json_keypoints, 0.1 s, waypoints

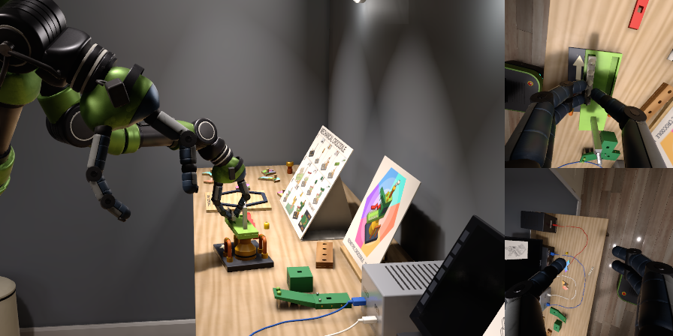R 423 -463 444, 33 -23 -92, -93 -26 -27, 66, tips 0 -42 145, 12 41 147, -12 41 147. L 555 520 123, 6 3 -100, 98 20 7, 5, tips 0 10 145, 12 -12 146, -12 -12 146. Base. Camera 479 -1227 650, 7 97 -23, 100 -8 -1
{"right": {"points": [383.4, -434.9, 554.1, 462.8, -451.8, 455.9, 382.9, -473.9, 432.8], "thumb": [0.0, -42.1, 145.3], "index": [11.5, 41.1, 146.6], "middle": [-11.5, 41.1, 147.0]}, "left": {"points": [547.1, 516.2, 242.6, 567.1, 522.1, 123.8, 542.5, 517.1, 122.1], "thumb": [0.0, 10.5, 145.4], "index": [11.5, -11.6, 146.2], "middle": [-11.5, -12.0, 146.4]}, "base": [0.0, 0.0, 0.000]}

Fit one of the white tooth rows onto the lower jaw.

{"right": {"points": [384.5, -435.3, 553.6, 464.0, -452.2, 455.3, 384.0, -474.3, 432.2], "thumb": [0.0, -42.3, 145.3], "index": [11.5, 41.0, 146.6], "middle": [-11.5, 41.4, 147.0]}, "left": {"points": [542.9, 518.8, 237.8, 562.8, 523.8, 119.2, 543.3, 519.7, 117.4], "thumb": [0.0, 0.6, 141.3], "index": [11.5, -3.2, 143.3], "middle": [-11.5, -4.8, 143.0]}, "base": [-0.3, 0.4, 0.000]}
